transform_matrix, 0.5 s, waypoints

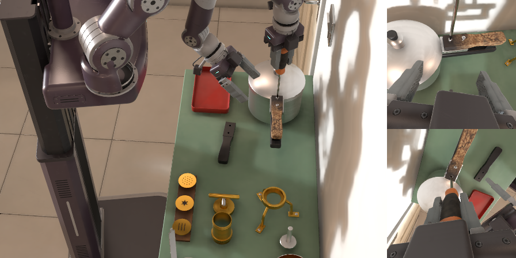R 515 -40 296, 0 0 -100, -92 -39 0, 30. L 434 -11 177, 66 -35 -67, -47 -88 -1, 94. Base. Camera 185 -1315 1534, 4 65 -76, 100 -9 -2
right matrix: 0.389 -0.921 0.001 0.515 -0.921 -0.389 -0.002 -0.040 0.002 -0.001 -1.000 0.296; gripper: 0.030
left matrix: 0.590 -0.471 0.656 0.434 -0.320 -0.882 -0.345 -0.011 0.741 -0.006 -0.671 0.177; gripper: 0.094
base: 0.000 0.000 0.000

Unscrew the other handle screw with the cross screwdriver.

right matrix: 1.000 -0.002 0.001 0.513 -0.002 -1.000 0.000 -0.042 0.001 0.000 -1.000 0.295; gripper: 0.021
